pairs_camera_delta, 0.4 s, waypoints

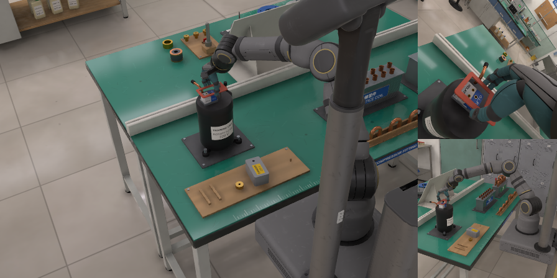R 9 -158 1509, 6 76 65, -45 -56 69, 48, tips 12 9 104, 20 70 105, 6 70 105. Base. Camera 1099, -7 -75 -66

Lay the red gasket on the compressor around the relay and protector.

position x=+2 y=+19 z=+16 rotation rx=+0.1 ry=+0.0 rz=+0.0 grip=-15 thumb thumb_x=+0 thumb_y=+6 thumb_z=+0 index index_x=+0 index_y=-4 index_z=+0 middle middle_x=+0 middle_y=-4 middle_z=-1 | base forward=+0 left=+0 turn_left=+0.0
